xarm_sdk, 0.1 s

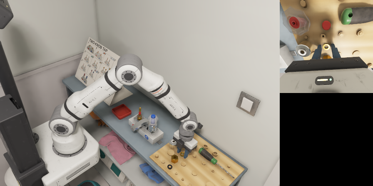R 460 -383 873, 0 0 -100, -2 -100 0, 34. Base. Camera -249 -807 1873, 54 57 -62, 74 -68 2
arm.set_servo_cartesian([460.4, -383.1, 872.9, -179.9, 0.0, -1.3])
arm.set_gripper_position(263)
base.move(0.0, 0.0, 0.0)

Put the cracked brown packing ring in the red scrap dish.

arm.set_servo_cartesian([460.5, -383.1, 875.7, -179.9, 0.0, -1.3])
base.move(0.2, 0.0, 0.0)
